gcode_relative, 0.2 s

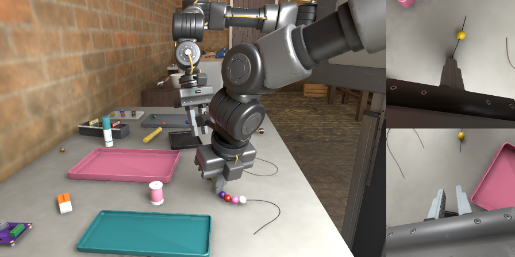R 518 -172 83, -2 30 -95, 99 14 2, 22. L 559 10 15, -4 -38 -93, -100 4 2, 0. Base. Camera 808 463 331, -37 -87 -33, -92 40 -2

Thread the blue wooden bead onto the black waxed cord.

T1 G91 G1 X-14.9 Y-51.6 Z0.2 A-0.3 B0.6 C7.1 S21.8
T2 G91 G1 X-0.2 Y-0.5 Z-1.5 A6.0 B-0.8 C0.4 S0.4
